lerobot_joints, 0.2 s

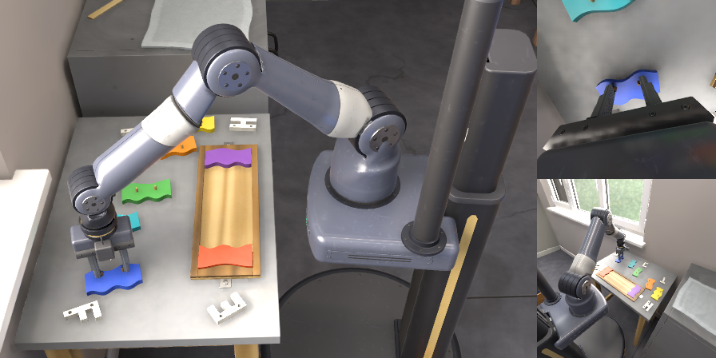R joints -26 58 65 0 56 -85, 564 246 877, 1 0 -100, -93 -36 -1, 46. Torso joints 537. Base. Camera 174 1019 1921, 7 -71 -70, -100 -9 0
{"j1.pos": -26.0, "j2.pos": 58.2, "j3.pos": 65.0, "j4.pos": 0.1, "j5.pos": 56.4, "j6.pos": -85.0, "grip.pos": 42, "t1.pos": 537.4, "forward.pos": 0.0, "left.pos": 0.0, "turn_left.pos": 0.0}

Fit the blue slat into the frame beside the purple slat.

{"j1.pos": -25.9, "j2.pos": 57.6, "j3.pos": 65.0, "j4.pos": 0.1, "j5.pos": 57.0, "j6.pos": -85.0, "grip.pos": 33, "t1.pos": 537.4, "forward.pos": 0.1, "left.pos": -0.1, "turn_left.pos": 0.0}
